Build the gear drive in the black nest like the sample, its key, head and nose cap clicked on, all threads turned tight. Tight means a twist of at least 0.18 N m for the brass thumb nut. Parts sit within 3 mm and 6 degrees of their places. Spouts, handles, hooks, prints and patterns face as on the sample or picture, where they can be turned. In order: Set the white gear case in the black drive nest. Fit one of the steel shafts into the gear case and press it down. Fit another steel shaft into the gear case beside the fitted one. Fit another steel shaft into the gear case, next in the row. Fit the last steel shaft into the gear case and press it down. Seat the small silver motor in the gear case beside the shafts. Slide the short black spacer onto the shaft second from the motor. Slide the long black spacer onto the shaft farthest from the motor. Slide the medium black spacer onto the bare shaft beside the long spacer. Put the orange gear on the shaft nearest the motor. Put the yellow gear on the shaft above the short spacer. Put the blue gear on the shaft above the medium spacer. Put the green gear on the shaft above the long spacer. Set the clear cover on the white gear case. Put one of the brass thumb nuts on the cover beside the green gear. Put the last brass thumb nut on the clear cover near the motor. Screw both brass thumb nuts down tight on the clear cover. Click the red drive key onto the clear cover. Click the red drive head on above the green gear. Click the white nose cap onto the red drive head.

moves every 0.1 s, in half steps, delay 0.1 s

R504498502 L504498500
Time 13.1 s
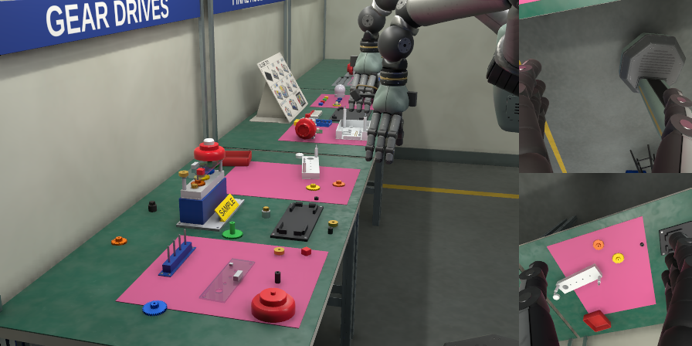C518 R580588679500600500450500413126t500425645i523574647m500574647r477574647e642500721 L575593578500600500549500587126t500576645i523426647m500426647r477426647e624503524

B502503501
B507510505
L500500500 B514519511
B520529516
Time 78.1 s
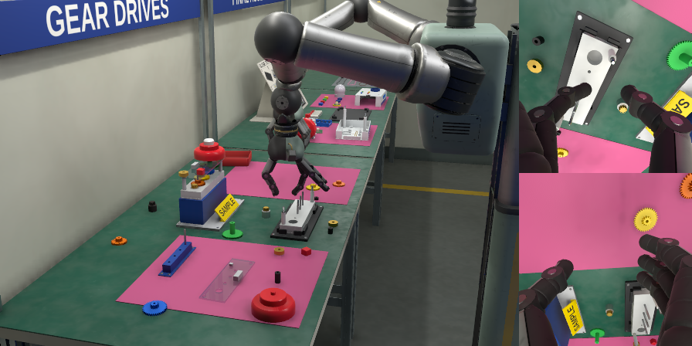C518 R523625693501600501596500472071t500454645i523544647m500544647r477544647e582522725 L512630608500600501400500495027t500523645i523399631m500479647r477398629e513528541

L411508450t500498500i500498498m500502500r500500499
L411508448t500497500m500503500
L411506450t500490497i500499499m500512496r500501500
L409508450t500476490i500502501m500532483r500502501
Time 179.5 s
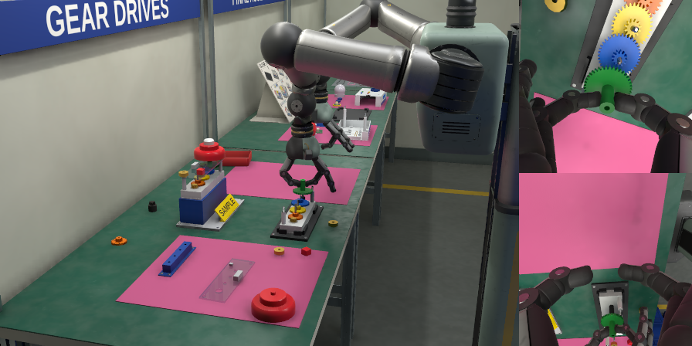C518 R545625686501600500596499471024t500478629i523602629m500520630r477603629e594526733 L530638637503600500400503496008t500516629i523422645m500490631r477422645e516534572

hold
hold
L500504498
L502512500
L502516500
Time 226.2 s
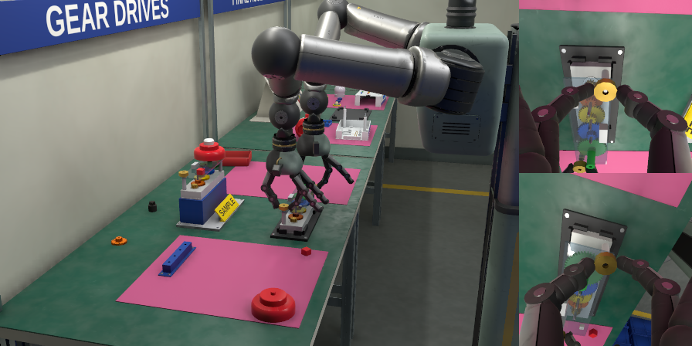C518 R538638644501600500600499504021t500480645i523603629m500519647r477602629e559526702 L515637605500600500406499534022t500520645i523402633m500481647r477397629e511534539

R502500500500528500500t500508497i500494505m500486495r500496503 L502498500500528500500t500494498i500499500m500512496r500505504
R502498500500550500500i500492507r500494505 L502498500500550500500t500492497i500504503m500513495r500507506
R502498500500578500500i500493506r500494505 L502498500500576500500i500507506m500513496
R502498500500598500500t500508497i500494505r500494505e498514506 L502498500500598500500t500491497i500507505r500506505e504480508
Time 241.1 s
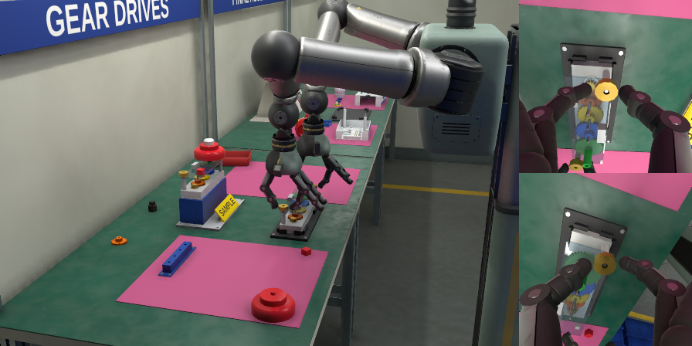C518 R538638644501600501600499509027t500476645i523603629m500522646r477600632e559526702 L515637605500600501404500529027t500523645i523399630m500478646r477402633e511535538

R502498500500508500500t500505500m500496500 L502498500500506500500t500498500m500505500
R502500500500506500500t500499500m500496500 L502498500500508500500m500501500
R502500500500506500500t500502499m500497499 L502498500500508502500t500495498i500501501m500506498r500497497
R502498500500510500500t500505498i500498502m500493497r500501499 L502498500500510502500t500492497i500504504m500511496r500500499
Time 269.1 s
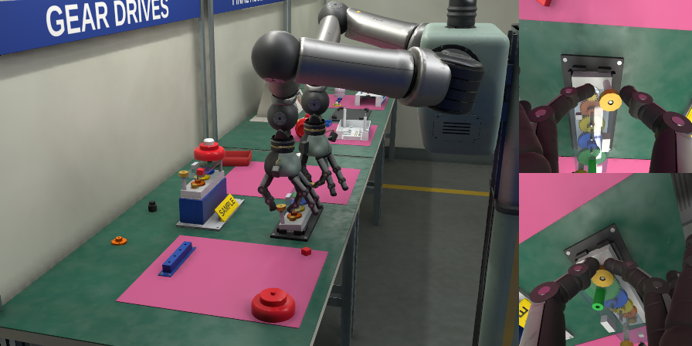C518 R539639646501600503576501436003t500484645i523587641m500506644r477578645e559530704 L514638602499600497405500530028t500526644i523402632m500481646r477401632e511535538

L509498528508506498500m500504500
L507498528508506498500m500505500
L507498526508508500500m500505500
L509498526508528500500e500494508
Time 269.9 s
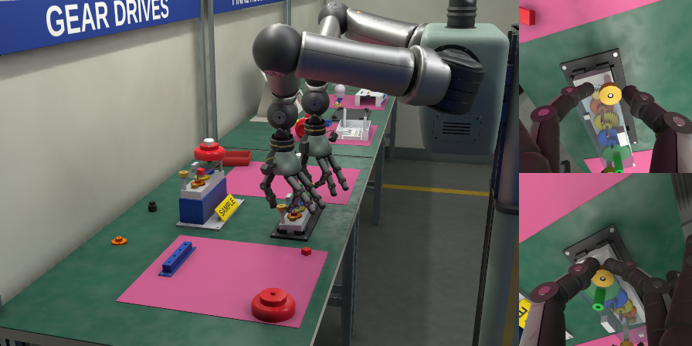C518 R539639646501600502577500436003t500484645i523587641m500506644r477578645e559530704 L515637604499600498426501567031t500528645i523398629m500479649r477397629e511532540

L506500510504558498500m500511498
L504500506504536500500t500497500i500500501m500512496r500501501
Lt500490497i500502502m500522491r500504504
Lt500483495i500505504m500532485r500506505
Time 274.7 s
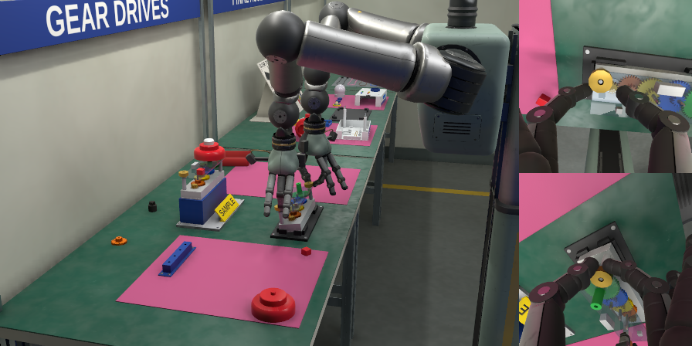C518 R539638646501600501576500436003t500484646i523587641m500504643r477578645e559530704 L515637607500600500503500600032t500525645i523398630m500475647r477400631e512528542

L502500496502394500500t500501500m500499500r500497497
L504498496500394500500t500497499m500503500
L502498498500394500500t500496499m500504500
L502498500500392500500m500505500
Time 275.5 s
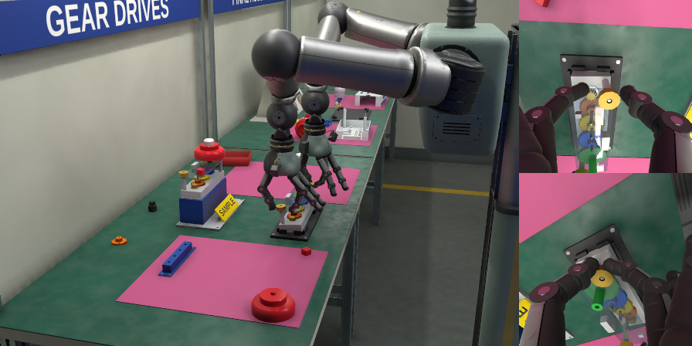C518 R539639646501600503576501436003t500484646i523587641m500505644r477578645e559530704 L514637602499600497404500529032t500525645i523397629m500475647r477400632e511535539

Lm500507498
Rt500519491m500481489
R493496482t500507497m500492496 L507498526
R495496488t500499500m500500501 L505496520m500507499
R498498494m500501500 L505496514
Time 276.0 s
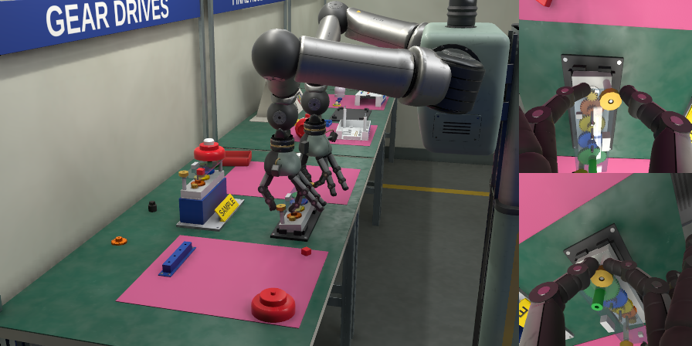C518 R539638646501600502577501436005t500482646i523587641m500505644r477578645e559530705 L514637602500600497405500530031t500525645i523397629m500476647r477400632e511535538

R500498498 L505498512t500499500
R500498500t500500499m500501499 L504498508m500507498
R502498502t500498500m500502500 L504498506
R502498502t500495499i500504497m500509500r500507496 L502498506504498500500t500498500
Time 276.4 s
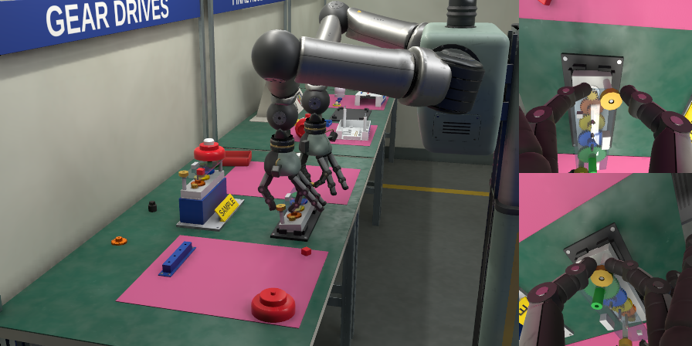C518 R539638646500600501577500436008t500481646i523587641m500507644r477578645e560530706 L514637602500600499404500529031t500526645i523397629m500477647r477400632e511535536

R502498502t500491499i500508494m500516501r500514492 L502498504
R504500504t500494499i500512491m500515502r500514492
Rt500498500i500510492m500509502r500513491 L502498502
Ri500508494r500511491 L502498500m500499500
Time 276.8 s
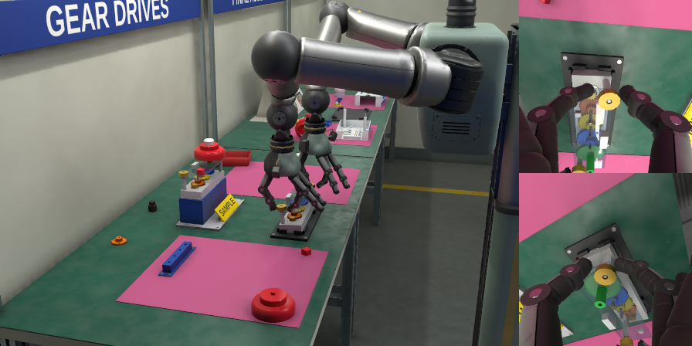C518 R539638647500600501577500437029t500474645i523596635m500521646r477591638e561530707 L514637602500600500404500528024t500524645i523397629m500482645r477400632e511535536

R502498502t500501500r500509493 L502498498t500501500m500496501
R502498500i500503497r500507495 Lm500495501
Lm500496501
hold
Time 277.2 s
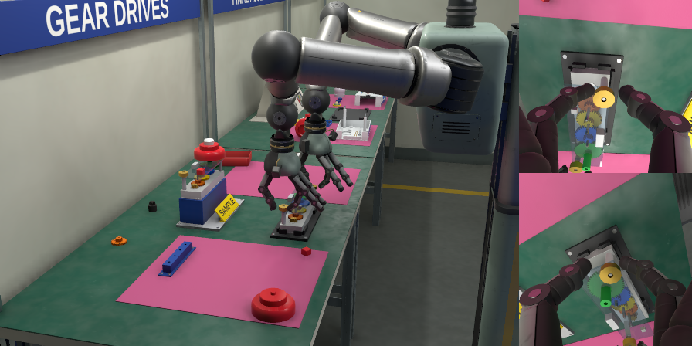C518 R539638647500600501577500437030t500475645i523602630m500523646r477602629e561530707 L514637602500600500404500528028t500525645i523397629m500479646r477400632e511535535

hold
R502498498500486500500r500501499 L502498500500494500500
R502496498500472500500r500502498 L504496502500490500500
R500496496500466500500 L504496504500488500500
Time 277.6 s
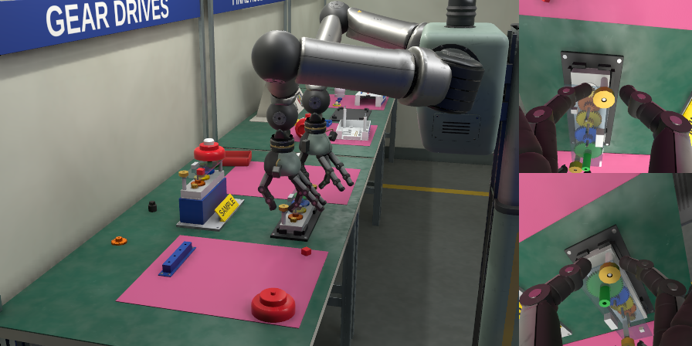C518 R539638647500600500582500443030t500475645i523602629m500523646r477601631e561529707 L514637602500600500403500525030t500525645i523397629m500477646r477400632e511535535

R500498492500466500500 L504498506500488500500
R500498490500466500500 L504500506500488500500
R498498490500466500500 L504500508500488500500
R498500490500466500500 L504498508500488500500
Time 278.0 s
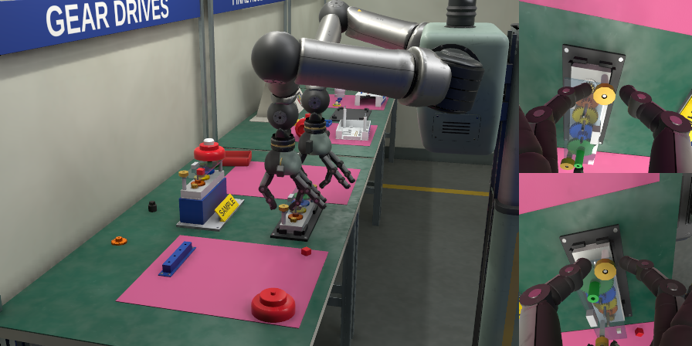C518 R539638645501600500594500466030t500475645i523602629m500523646r477601631e560529705 L515637603500600500401500516030t500525645i523397629m500477646r477400632e511536536

R500500492500466500500 L504498506500488500500
R500500494500466500500e498490492 L504500504500488500500
R500500496500466500500 L504502504500488502500
R502500496500468500500 L504502502500488500500
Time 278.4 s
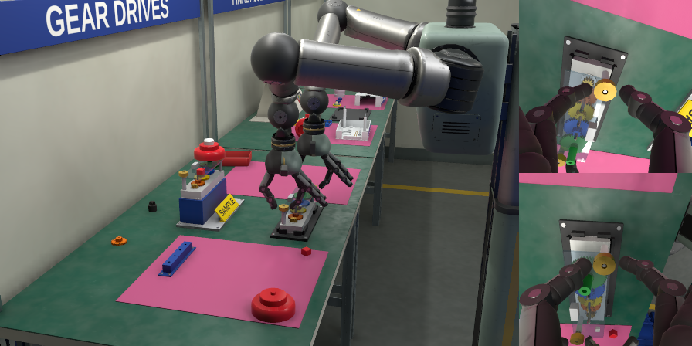C518 R538638644501600500600499492030t500475645i523602629m500523646r477601631e559527702 L515637605500600500400500507030t500525645i523397629m500477646r477400632e511537538

R502500498500470500500 L502500500500488500500
R502500500500480500500
hold
hold
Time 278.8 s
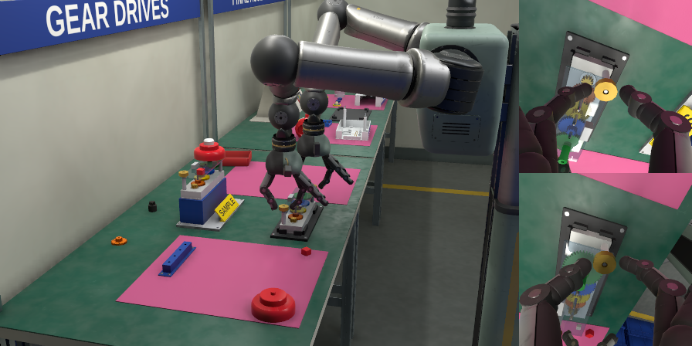C518 R538638644501600501599499510030t500475645i523602629m500523646r477601631e558527702 L515637605500600500400500500030t500525645i523397629m500477646r477400632e511537538

R502498500500502502500t500502500m500499500r500502498 Lt500498500m500501500r500497497
R502498500500504502500t500505500m500496500 L502498500500502500500t500495500m500505500
R502500500500506500500t500505500 L502498500500504500500
R502500498500506500500t500505500m500496500r500502498 L502498500500506500500t500495500m500505500r500497497
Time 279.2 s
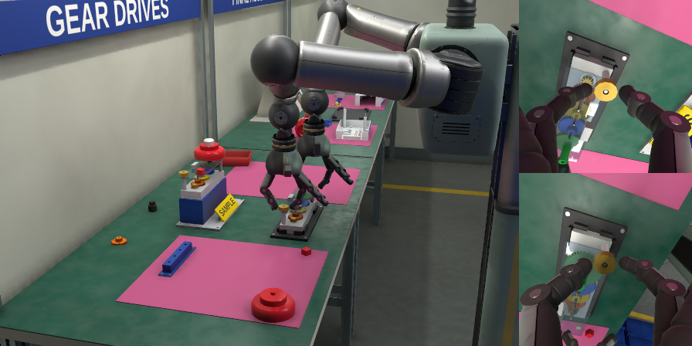C518 R538638644500600501600500508026t500478645i523602629m500521646r477601631e559527702 L515637605500600500400500501025t500522645i523397629m500480647r477400632e511537538

R502498498500506500500t500501500m500496500 L502500500500506500500t500495500m500505500
R502498500500510500500t500499500m500495500 L502500500500510500500t500496499m500506498
R502500500500530500500t500508497i500498502m500489496r500501499 L504498500500530500500t500489496i500503503m500518493r500500499e500492504
R502500500500550500500t500516494i500496503m500479491r500498501 L504498500500550500500t500481492i500506505m500528486r500503502
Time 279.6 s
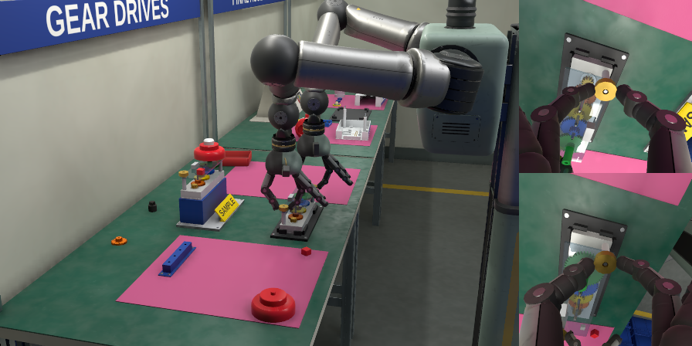C518 R538638644500600501600500500022t500479645i523602629m500518647r477600631e558527702 L515637605500600500400500510020t500520645i523397629m500482647r477401632e511536538

R502498500500558500500t500523490i500494505m500471484r500495504 L502500500500558500500t500479490i500507506m500530484r500505504
R502498500500556500500i500494505m500471485r500494505 L502498500500556500500i500506505m500529485r500505503
R502498500500536500500i500494505m500470485r500495503 L504498500500536500500i500506505r500503502
Ri500493505m500471486r500497502 L504498500500514500500t500480491i500506505r500502501
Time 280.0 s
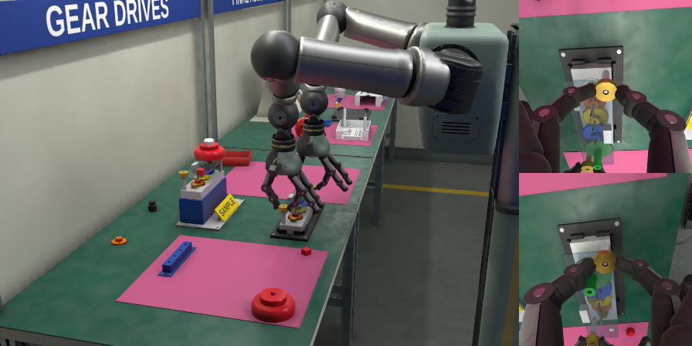C518 R538639643501600500592499461018t500481645i523596634m500517646r477593637e558530703 L515637605500600500412500547018t500519645i523404635m500483646r477410639e511535539

Ri500493504r500498502 Li500506504
Ri500493504r500494503
Ri500493504r500496502
Ri500494503r500499501
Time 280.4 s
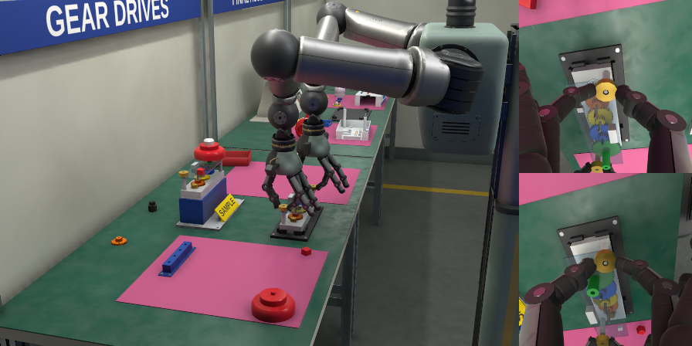C518 R538638643501600500591499459018t500481644i523588639m500517646r477587641e558530703 L515637605500600500413500549018t500519645i523414642m500483646r477415643e511535538

R504498504500506500500i500494503
R504498504500518500500i500495503e502498500
R504498502500524502500 Le500496502
R504498502500526502500t500521491i500497502
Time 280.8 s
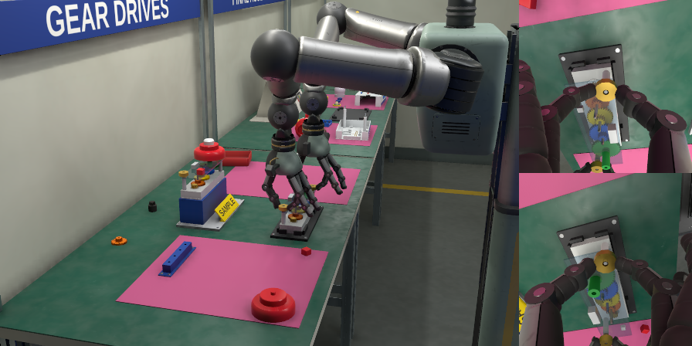C518 R538639643501600500587499451018t500481644i523582643m500517646r477587642e559530704 L515637605500600500413500549018t500519645i523415643m500483646r477415643e511534539

R502498502500522500500i500496502
hold
hold
Rt500523489m500466481
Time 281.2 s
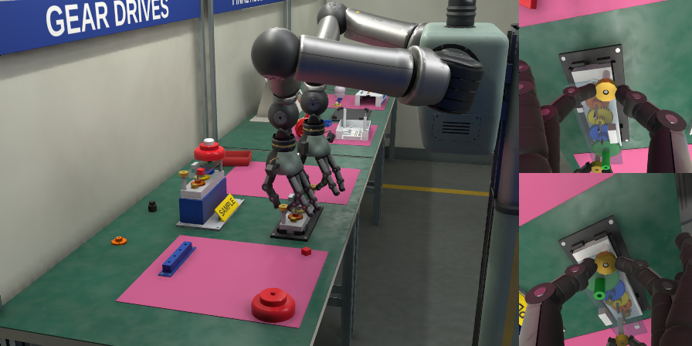C518 R538638644501600500581500441017t500482644i523578645m500517646r477587641e559530704 L515637605500600500413500549018t500519645i523415643m500483646r477415643e511534539

R502498498500502500500t500527486m500461476
R502498498500506500500t500528485m500460475
R502498500500508500500
R502498500500510502500t500528486
R502498498500512502500
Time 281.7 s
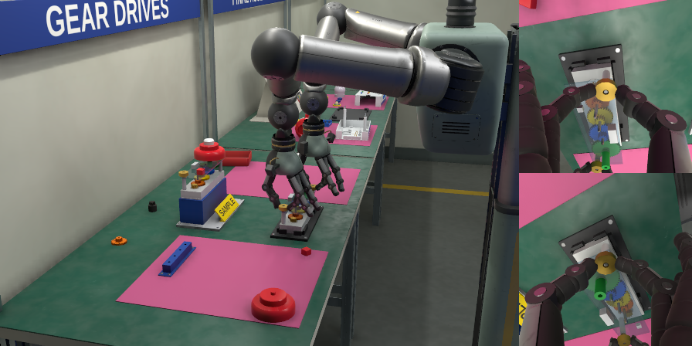C518 R538639644501600500578499438017t500482644i523578645m500517646r477587641e559530704 L515637605500600500413500549018t500519645i523415643m500483646r477415643e511534539

R502498498500510500500
R502498500
hold
hold
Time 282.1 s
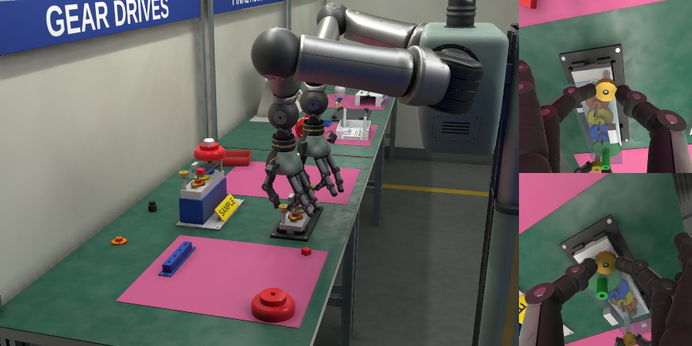C518 R538639644501600500575500434017t500482644i523578645m500517646r477587641e558531704 L515637605500600500413500549018t500519645i523415643m500483646r477415643e511534539

Rt500515494m500477490r500501499
Rt500501500m500499500r500501500
Rt500499500m500501500
Rr500501499
R502498500500500500500t500500499
R504498500500494500500t500499500m500500499
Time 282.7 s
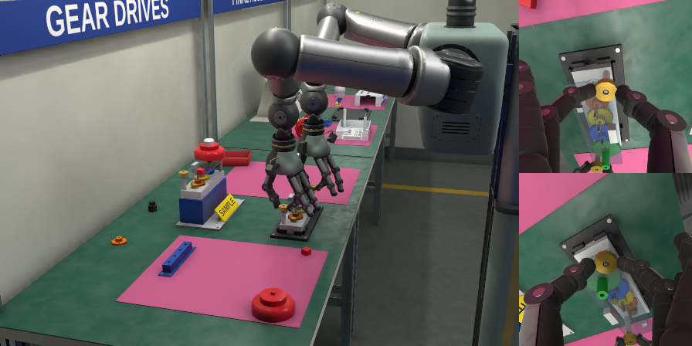C518 R538638643501600500575500434022t500480644i523578645m500519646r477587641e559531704 L515637605500600500413500549018t500519645i523415643m500483646r477415643e511534539

R504498500500484500500t500497500m500502500
R502498500500476500500
R502498500500470500500t500498499
R502498500500468502500t500499500i500508496r500504498
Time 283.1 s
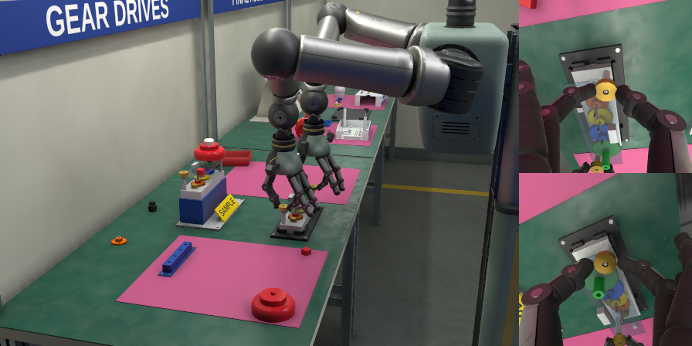C518 R538638644501600500585499447026t500477644i523578645m500521646r477587641e559530704 L515637605500600500413500549018t500519645i523415643m500483646r477415643e511534539

R502498500500480502500t500499500i500516491m500501500r500510493
R502500500500494500500t500499501i500517491r500511492
Rt500499501i500516489m500502501
Ri500511492m500501500r500507494
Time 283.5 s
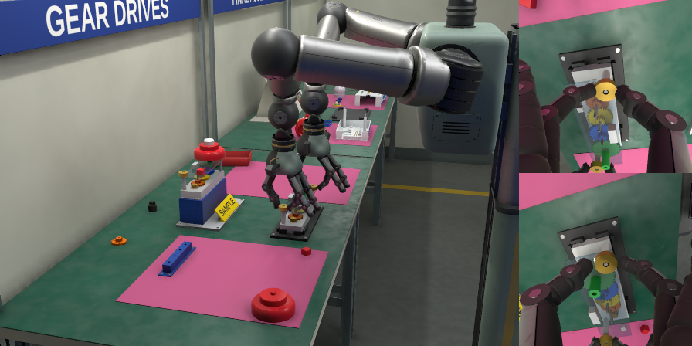C518 R538638644500600500589500455028t500476645i523595635m500522646r477597634e559530704 L515637605500600500413500549018t500519645i523415643m500483646r477415643e511534539

Rt500501500i500508494m500499500r500506495
Rt500505500m500495500
R504498500500502500500r500502498
Rt500505500m500495500
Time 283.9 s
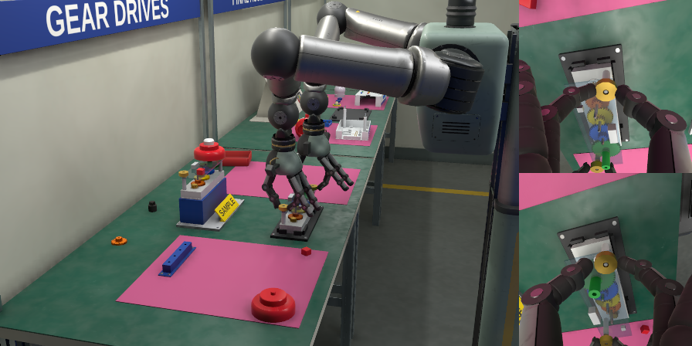C518 R538638644501600500589500455023t500479645i523601630m500520647r477603629e559530704 L515637605500600500413500549018t500519645i523415643m500483646r477415643e511534539

R502498500500502500500t500501500m500499500
R502498500500504500500t500511496i500500499m500483493r500498502
R502498498500504500500t500522490i500497502m500467483r500494505
R502498500500506500500t500530484i500494505m500457473
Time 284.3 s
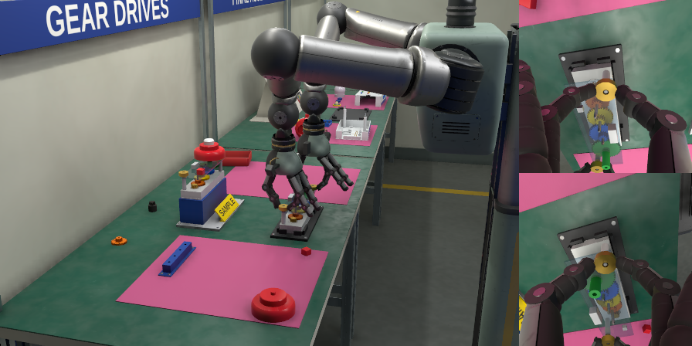C518 R538638643501600500588499453018t500481645i523598633m500517646r477601631e558530704 L515637605500600500413500549018t500519645i523415643m500483646r477415643e511534539

R502498500500508502500i500494504m500459474r500494505
R502498500500514502500t500530484i500496503m500459473r500494505
R502496500500520500500t500529485i500497502r500493505
R502496500500522500500i500499501r500493505
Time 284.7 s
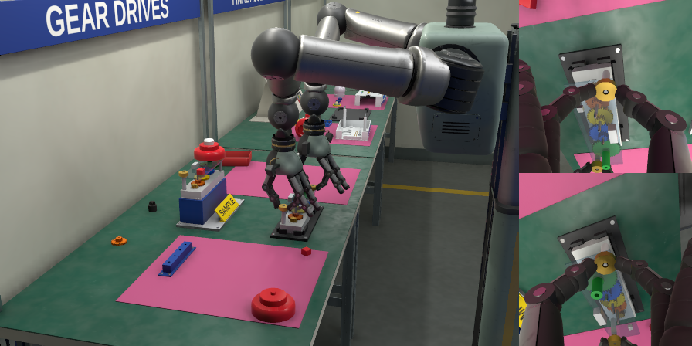C518 R538638643501600500583500444017t500482644i523589640m500516646r477593637e559531704 L515637605500600500413500549018t500519645i523415643m500483646r477415643e511534539

R502498500500520500500
R504496500500514500500r500495503
hold
hold
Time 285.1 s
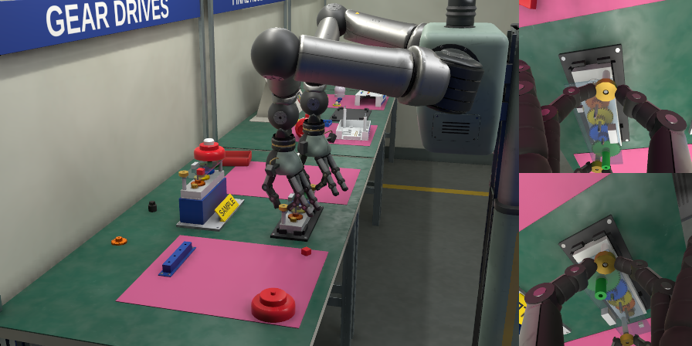C518 R538638643501600500577499436017t500482644i523589640m500516646r477586642e559531704 L515637605500600500413500549018t500519645i523415643m500483646r477415643e511534539

Rt500523489m500467482 Lt500485494i500497498m500523490r500496498
R502498500t500508498m500488496r500501500 L502500500t500495498i500499499m500508497r500499499
Rt500499500m500500501e500494496 Lt500501500i500499500m500500501r500501500
Rm500501500r500501499 Lm500499500r500501501
Rt500500499 Lt500501500i500498499
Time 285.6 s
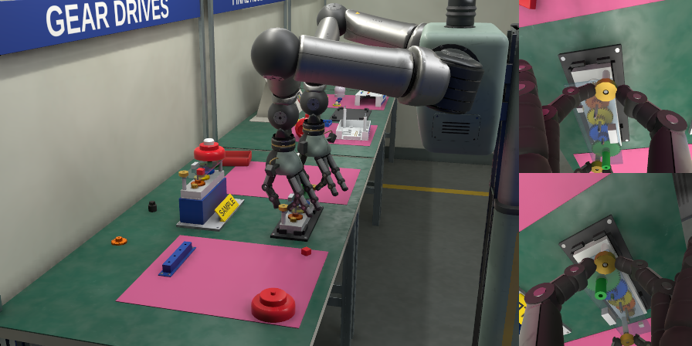C518 R538638644501600500577500436020t500480645i523589640m500518647r477587641e559530704 L515637605500600500413500549021t500521645i523416643m500482647r477416643e511534539

Rt500500499m500500499r500502498
Rt500498499m500502499r500504498 Lt500502500i500497498m500497500r500498499
Rt500495500i500504497m500506500 Lt500506500i500492495m500493500r500492495
Rt500494500i500507495m500507500r500509494 Lt500506500i500490493r500491494
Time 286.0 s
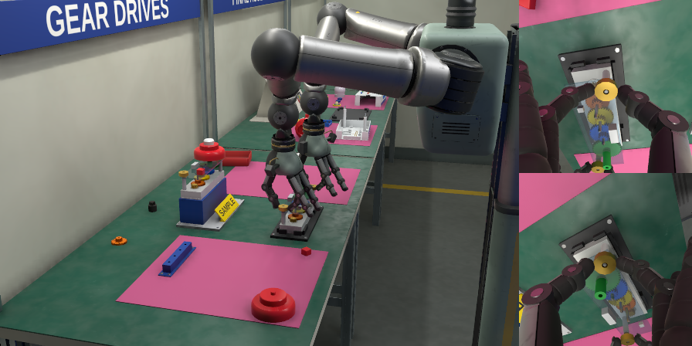C518 R538638644501600500576500436023t500478644i523589640m500519646r477586642e559530704 L515637605500600500413500550025t500523645i523414642m500480647r477414642e511534539

Ri500510492m500505501r500513490 Lt500504500i500492494m500496500r500488491
Rt500498501i500507494 Lt500501500i500490492m500499500r500492493
Ri500504496r500509492 Lr500495496
Ri500504497r500506495 Lr500494495
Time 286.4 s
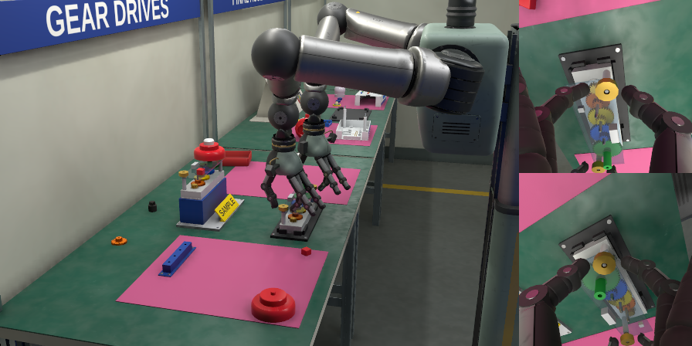C518 R538638643501600500576500436034t500473645i523596635m500525647r477598633e559530704 L515637605500600500413500550035t500527645i523407637m500475647r477403634e511534539

Ri500504497 Li500495496
hold
R502496498i500504497 L502496498i500496497
Ri500504496 Li500496497
